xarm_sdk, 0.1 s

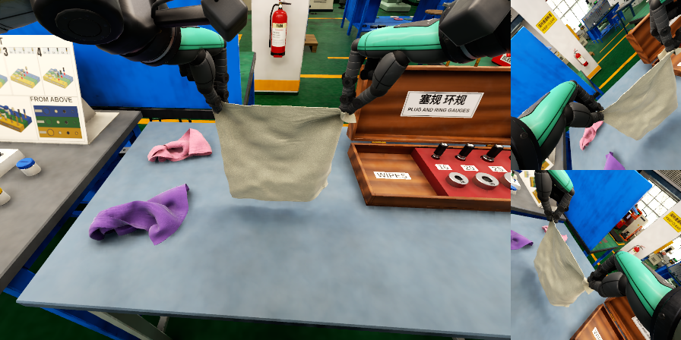R 479 -117 274, 21 14 -97, 79 55 26, 0, tips 16 43 124, 24 49 125, 7 45 124, -10 43 56, -22 41 51. L 482 91 273, 25 -7 -96, -93 24 -26, 0, tips 15 -38 126, 23 -49 125, 5 -44 123, -10 -43 56, -22 -42 51. Base. Head 4 36. Camera 149 6 444, 72 6 -70, 7 -100 -1
right.set_servo_cartesian([479.1, -117.3, 273.9, 165.2, 0.1, 124.9])
right.set_gripper_position(0)
right.move_thumb(16.0, 42.9, 124.4)
right.move_index(23.8, 49.3, 125.4)
right.move_middle(7.0, 45.2, 124.1)
right.move_ring(-9.7, 42.8, 55.6)
right.move_little(-21.7, 41.4, 51.0)
left.set_servo_cartesian([481.8, 90.9, 273.2, -164.7, -0.1, -104.6])
left.set_gripper_position(0)
left.move_thumb(15.3, -37.7, 125.9)
left.move_index(22.8, -49.4, 125.3)
left.move_middle(4.8, -43.6, 123.2)
left.move_ring(-10.1, -43.1, 55.9)
left.move_little(-21.8, -41.6, 51.0)
base.move(0.0, 0.0, 0.0)
head.move(4.0, 36.0)

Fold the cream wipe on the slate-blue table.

right.set_servo_cartesian([493.9, -117.4, 260.6, 165.0, -0.2, 124.9])
right.move_thumb(17.5, 64.3, 115.2)
right.move_index(20.1, 37.7, 120.4)
right.move_middle(4.9, 37.8, 120.0)
right.move_ring(-10.0, 42.7, 55.5)
right.move_little(-21.3, 41.4, 51.3)
left.set_servo_cartesian([497.1, 91.4, 260.0, -164.7, 0.0, -104.6])
left.move_thumb(16.5, -62.0, 116.9)
left.move_index(21.0, -41.9, 122.2)
left.move_middle(4.8, -37.8, 120.4)
left.move_ring(-10.0, -42.8, 55.8)
left.move_little(-21.1, -40.7, 51.8)
base.move(0.0, 0.1, 0.0)
